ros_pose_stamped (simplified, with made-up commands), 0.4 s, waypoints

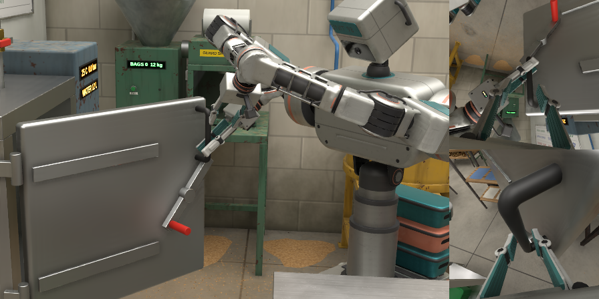R 571 -225 1060, 71 -23 -66, -31 -95 0, 34. L 574 -139 1162, -22 -68 -70, 88 -45 16, 54. Camera 1820 1311 1592, -63 -73 -26, -76 65 2
right_pose: {position: {x: 0.5709, y: -0.2246, z: 1.0601}, orientation: {x: 0.899, y: -0.146, z: 0.407, w: 0.064}}
right_gripper: {position: 0.0336}
left_pose: {position: {x: 0.5739, y: -0.1393, z: 1.1622}, orientation: {x: 0.802, y: 0.452, z: -0.286, w: 0.264}}
left_gripper: {position: 0.0543}

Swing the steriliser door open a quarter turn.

right_pose: {position: {x: 0.5596, y: -0.2216, z: 1.0684}, orientation: {x: 0.902, y: -0.140, z: 0.403, w: 0.064}}
left_pose: {position: {x: 0.5772, y: -0.1521, z: 1.1560}, orientation: {x: 0.778, y: 0.473, z: -0.314, w: 0.270}}
left_gripper: {position: 0.0463}
